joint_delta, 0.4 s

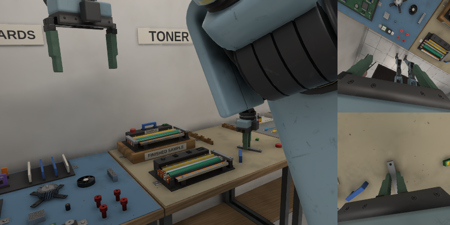R joints 105 70 -115 110 -103 63 40, 401 -393 16, 0 0 -100, 6 -100 0, 15. L joints -3 139 36 107 133 -80 38, 426 284 387, 0 0 -100, 0 -100 0, 110. Torso joints 458. Base. Camera -39 533 384, 68 -70 -21, -73 -69 -5

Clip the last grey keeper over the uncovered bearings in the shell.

R525495522532514546532485 L499500500499500500499500 B500500500
